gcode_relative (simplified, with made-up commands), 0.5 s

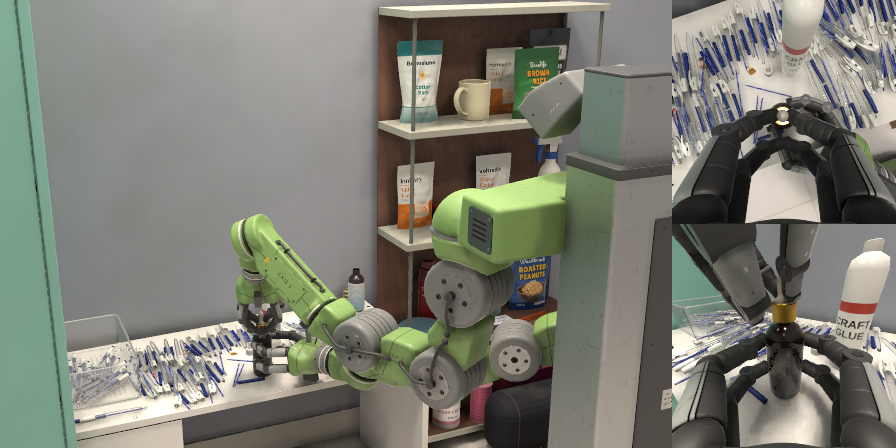R 609 383 60, 82 57 -9, 57 -82 1, 34, tips 18 -24 146, 18 26 146, -18 26 146, -18 -24 145. L 597 389 125, 38 -16 -91, -35 -94 1, 4, tips 18 8 146, 18 -12 146, -18 -5 145, -18 5 145. Camera -1031 901 867, 88 -37 -29, -39 -92 -1

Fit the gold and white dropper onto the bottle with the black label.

T1 G91 G1 X0.0 Y0.1 Z0.0 A0.0 B0.0 C0.0 S19.1
T2 G91 G1 X6.8 Y8.8 Z-0.4 A-0.2 B-0.3 C-35.6 S0.0
